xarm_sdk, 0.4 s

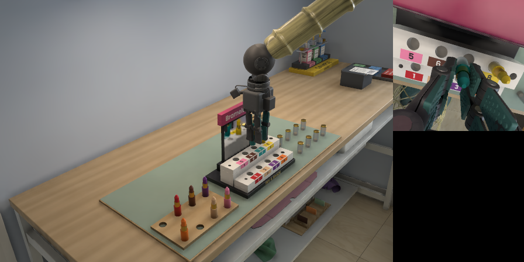R 666 -166 996, 0 0 -100, 0 -100 0, 18. Base. Camera 82 685 1519, 63 -64 -44, -73 -68 -5
arm.set_servo_cartesian([665.8, -166.2, 995.6, -179.7, 0.2, -0.3])
arm.set_gripper_position(133)
base.move(0.0, 0.0, 0.0)

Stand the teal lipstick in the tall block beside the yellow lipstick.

arm.set_servo_cartesian([668.3, -177.7, 987.6, -180.0, 0.1, -0.3])
arm.set_gripper_position(0)
